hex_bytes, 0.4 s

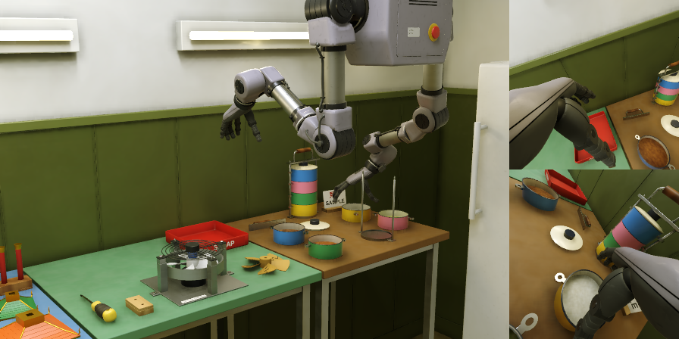R 381 595 2263, 0 100 0, -99 0 16, 96, tips 15 -32 111, 28 124 112, 5 125 113, -18 125 110, -43 117 91. L -29 283 1927, 24 94 25, 65 3 -76, 96, tips 15 12 123, 26 -105 124, 5 -106 125, -16 -106 122, -40 -102 103. Base. Camera 664, 0 20 98, 100 1 0

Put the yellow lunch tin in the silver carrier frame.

7FC7FA96180080080000080386A83680179683C8007B78228117D0828800800800800800800800800800000800800800800800800800800800800800800800800800800800800
